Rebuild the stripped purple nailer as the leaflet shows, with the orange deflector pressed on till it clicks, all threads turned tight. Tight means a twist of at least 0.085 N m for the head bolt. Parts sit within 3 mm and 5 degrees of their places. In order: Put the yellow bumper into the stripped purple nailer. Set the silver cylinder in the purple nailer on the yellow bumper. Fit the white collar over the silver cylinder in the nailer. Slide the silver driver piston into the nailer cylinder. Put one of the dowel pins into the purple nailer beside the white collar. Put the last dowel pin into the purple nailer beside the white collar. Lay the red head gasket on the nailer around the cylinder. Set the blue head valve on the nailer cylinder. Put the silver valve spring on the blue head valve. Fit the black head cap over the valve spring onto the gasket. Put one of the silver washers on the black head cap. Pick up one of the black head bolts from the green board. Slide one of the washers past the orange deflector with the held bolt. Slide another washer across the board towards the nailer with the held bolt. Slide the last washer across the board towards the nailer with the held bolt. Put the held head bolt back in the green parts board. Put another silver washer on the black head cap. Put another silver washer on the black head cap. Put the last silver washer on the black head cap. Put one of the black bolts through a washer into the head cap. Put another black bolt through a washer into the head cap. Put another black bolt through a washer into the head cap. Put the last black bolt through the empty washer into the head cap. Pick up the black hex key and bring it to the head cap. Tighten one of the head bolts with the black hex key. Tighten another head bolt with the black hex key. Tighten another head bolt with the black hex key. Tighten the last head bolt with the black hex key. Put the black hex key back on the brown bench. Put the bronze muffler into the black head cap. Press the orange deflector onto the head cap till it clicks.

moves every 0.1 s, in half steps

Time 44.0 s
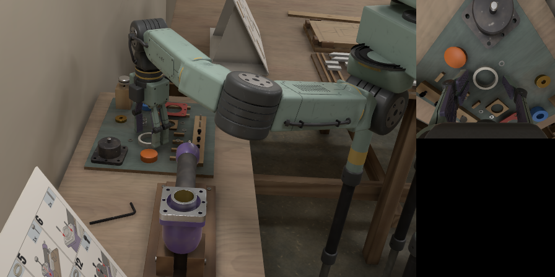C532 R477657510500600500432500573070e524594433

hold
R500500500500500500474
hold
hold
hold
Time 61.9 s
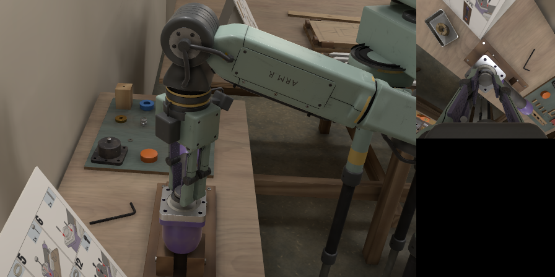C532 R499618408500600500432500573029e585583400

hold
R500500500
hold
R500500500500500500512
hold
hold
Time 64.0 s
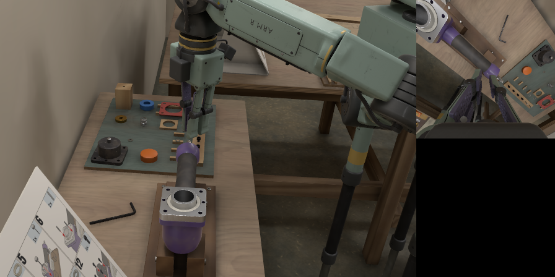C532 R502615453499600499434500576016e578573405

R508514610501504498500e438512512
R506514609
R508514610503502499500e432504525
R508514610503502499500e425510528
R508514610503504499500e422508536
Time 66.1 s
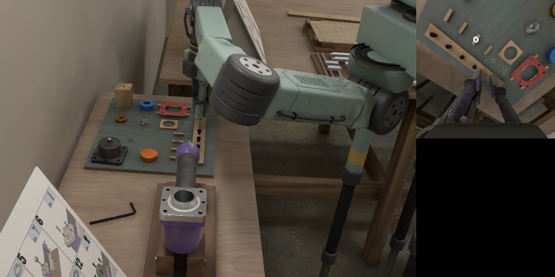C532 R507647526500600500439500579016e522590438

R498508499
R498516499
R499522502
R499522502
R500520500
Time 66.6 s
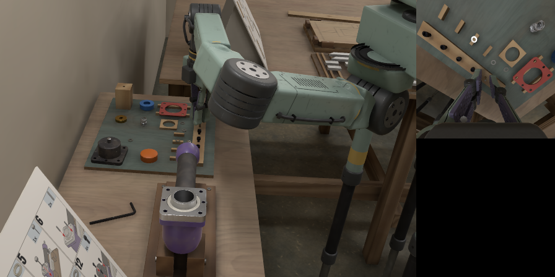C532 R506652527500600500439500579016e521591438

R501514498
R500510500
R500508500
hold
hold
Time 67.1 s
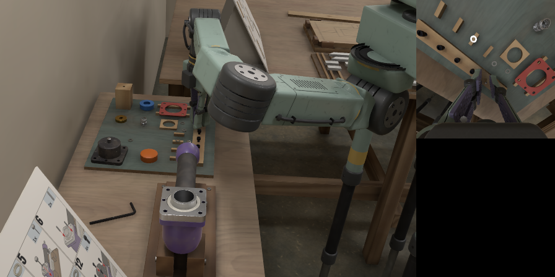C532 R506654526500600500439500579016e521593437

R500500500500500500484
hold
hold
hold
hold
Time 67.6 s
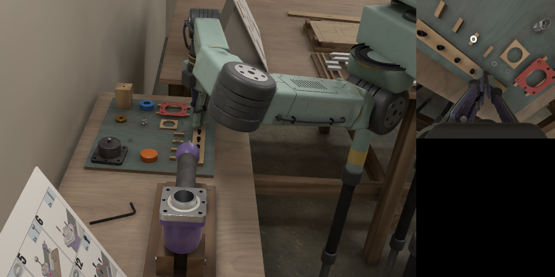C532 R506654526500600500439500579004e521593437

hold
hold
hold
R500490500
R500478500
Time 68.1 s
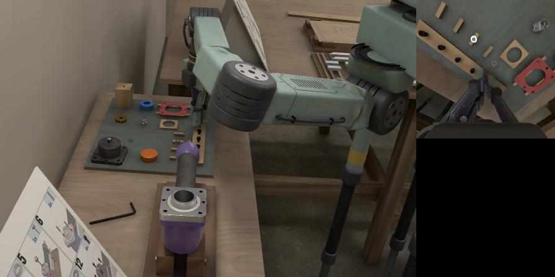C532 R506653526500600500439500579004e521592437

R500466500
R500456500
R499438497
R497422493
R495412478
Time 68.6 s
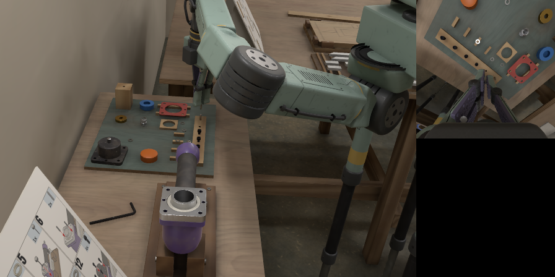C532 R506639526500600500439500580004e524586437

R494414458
R492424435
R488436416
R485454402
R485468398
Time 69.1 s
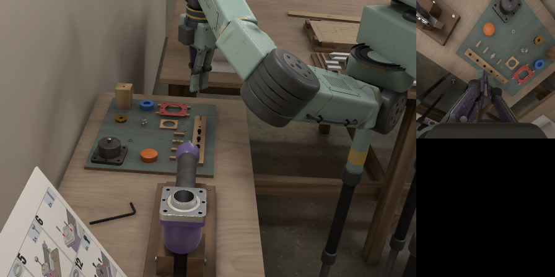C532 R503619505500600501439499580004e534582426

R484476392
R485482390e572494444
R483486389e576490449
R484486392e573488457
R483488389e572488463
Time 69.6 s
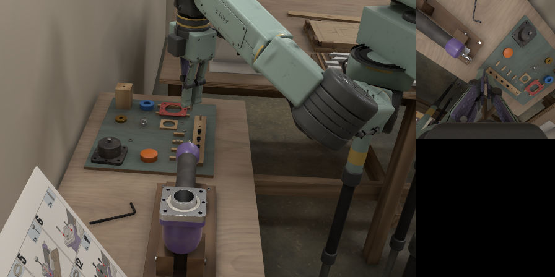C532 R499614476500600501439499580004e552583411

R484488392e561496468
R485486390e560494474
R483486389e560486481
R486486393e547492485
R484486395e533506486
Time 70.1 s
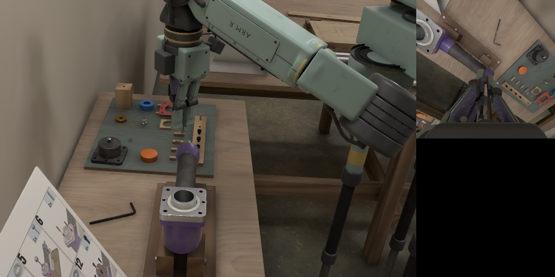C532 R496611447500600501439499580004e568581405

R484488395e526506488
R482490391e531484496
R484490392e526482500
R484492392e516494498
R486498400
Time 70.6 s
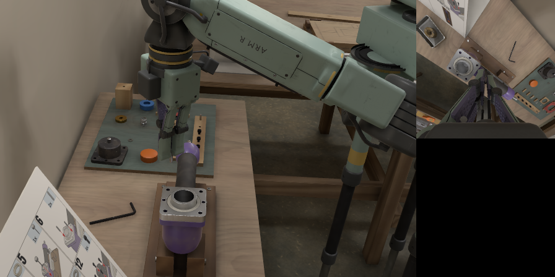C532 R492608418500600501439499580004e574580403

R488506416
R492516442
R492524464
R495526482
R498524496
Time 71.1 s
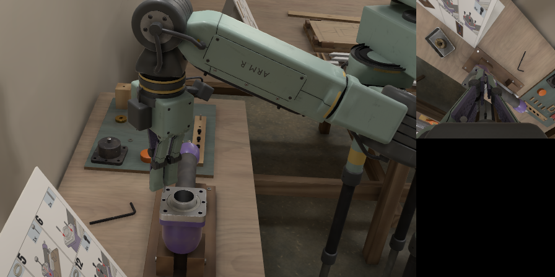C532 R490613407500600500439500580004e574583402

R499514502
hold
R500500500
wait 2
R502506501498500499500
R502512501497500498500
R500516500
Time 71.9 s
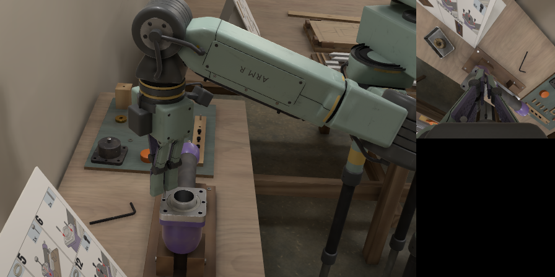C532 R490615407501600499439502579004e575584401

R499514502
R500514500
R500512500
hold
hold
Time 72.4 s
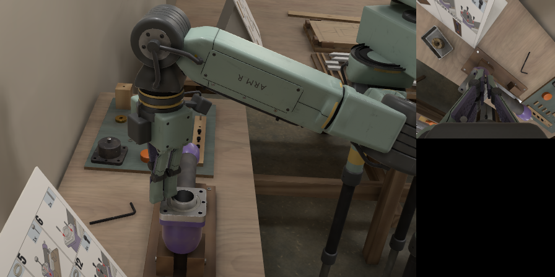C532 R490619407501600498439502579004e575586401

hold
R500500500498500499510
R500500500498500499508
hold
hold
hold
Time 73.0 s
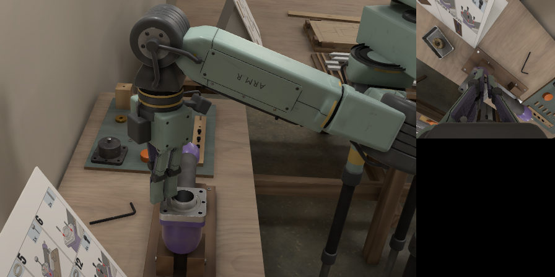C532 R490619407501600498439503579008e575586401

hold
hold
hold
R500494500
R500484500
R502476508500500500503
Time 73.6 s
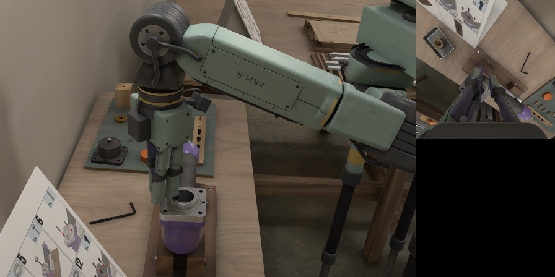C532 R490617407501600498439503579014e575585401

R503474521
R505478541
R508486565
R512492589
R515500602502500501500
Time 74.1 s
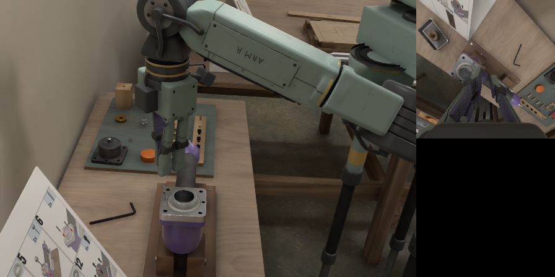C532 R492612420501600497439503579017e574581403

R516506612
R515510614
R515512614503500499500e479484515
R516514615
R516512615
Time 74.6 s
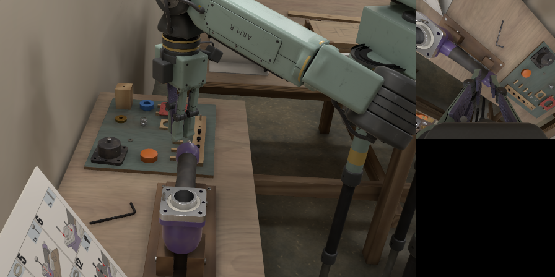C532 R496615451501600498439502580017e569578406

R514512611
R515512614
R516514615e443494530
R516512615e432506532
R515514614e430504538
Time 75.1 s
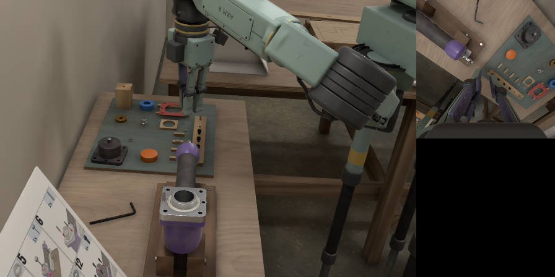C532 R500618481501600498439502579017e555575414

R514514611e422514543
R516512612e424510551
R516514612e433498559
R516518612503500502500e426512567
R514526607e429520566
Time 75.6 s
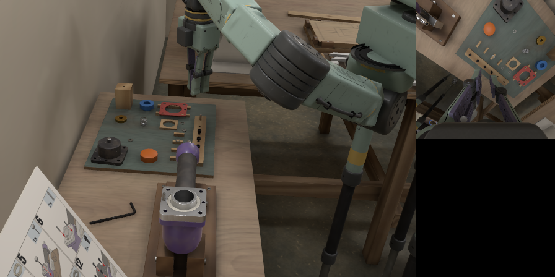C532 R503622509500600498439502579017e535576429

R514540604e435518572
R512556596e434538569
R510570578e444546557
R506576554
R503570528
